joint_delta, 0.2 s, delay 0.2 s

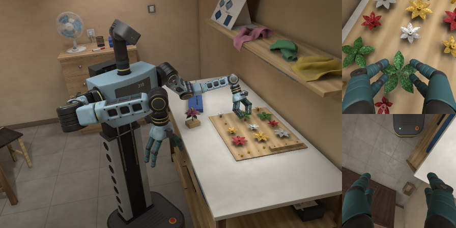R joints 111 33 -95 86 -73 98 143, 504 -139 326, 0 0 -100, 0 100 0, 112, tips 19 -66 131, 19 66 131, -19 66 131, -19 -66 131. L joints -25 38 65 76 68 -86 22, 257 674 62, 52 -9 -85, -18 -98 0, 42, tips 19 29 131, 19 -29 131, -19 -31 131, -19 31 131. Torso joints 727. Base. Camera 1199 -626 956, -69 53 -48, 64 76 -8

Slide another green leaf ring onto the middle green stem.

R500500500499500500500500 L399375661645507454563501t500501500i500499500m500501500r500499500 B500500500
